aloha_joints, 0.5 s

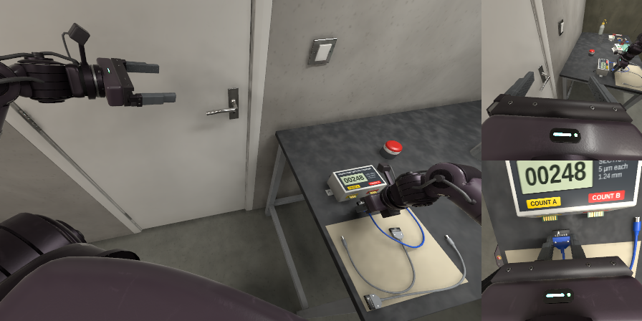R joints 61 47 -75 79 -64 -15 -100, 566 -241 34, 21 15 -97, 56 -83 0, 31. L joints -22 57 58 118 -66 19 -119, 476 375 403, 77 -55 -31, -61 -78 -12, 110. Torso joints 812. Base. Camera 123 29 668, 58 23 -78, 37 -93 0
[-0.386, 1.003, 1.006, 2.052, -1.146, 0.331, -2.077, 1.00, 1.069, 0.815, -1.316, 1.381, -1.114, -0.268, -1.750, 0.28, 0.812, 0.000, 0.000, 0.000]

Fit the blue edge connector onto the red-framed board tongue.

[-0.385, 1.004, 1.006, 2.050, -1.146, 0.331, -2.078, 1.00, 1.122, 0.771, -1.326, 1.146, -1.112, -0.173, -1.912, 0.00, 0.812, 0.000, 0.000, 0.001]
